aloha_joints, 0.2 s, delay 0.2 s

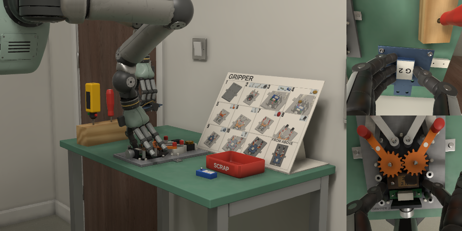R joints 89 18 -118 109 -63 -26 -89, 480 -70 36, 27 -1 -96, -5 -100 0, 66, tips 0 -43 145, 23 100 132, 0 41 147, -23 100 132. L joints 104 14 -127 65 -64 26 49, 658 168 152, -1 0 -100, 5 100 0, 29, tips 0 25 145, 23 -21 147, 0 -22 146, -23 -22 146. Torso joints 777. Base. Camera -473 -1365 414, 63 76 -17, 77 -64 0
[1.810, 0.245, -2.222, 1.127, -1.121, 0.458, 0.862, 0.23, 0.000, 0.025, 0.145, 0.023, -0.021, 0.147, 0.000, -0.022, 0.146, -0.023, -0.022, 0.146, 1.550, 0.316, -2.062, 1.894, -1.104, -0.450, -1.550, 0.52, 0.000, -0.043, 0.145, 0.023, 0.100, 0.132, 0.000, 0.041, 0.147, -0.023, 0.100, 0.132, 0.777, 0.000, 0.000, 0.000]

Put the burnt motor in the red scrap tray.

[1.811, 0.246, -2.222, 1.128, -1.121, 0.458, 0.862, 0.11, 0.000, 0.008, 0.139, 0.023, -0.012, 0.143, 0.000, -0.013, 0.144, -0.023, -0.012, 0.144, 1.549, 0.316, -2.062, 1.895, -1.103, -0.452, -1.550, 0.44, 0.000, -0.038, 0.145, 0.023, 0.103, 0.128, 0.000, 0.036, 0.147, -0.023, 0.103, 0.128, 0.777, 0.000, 0.000, 0.000]
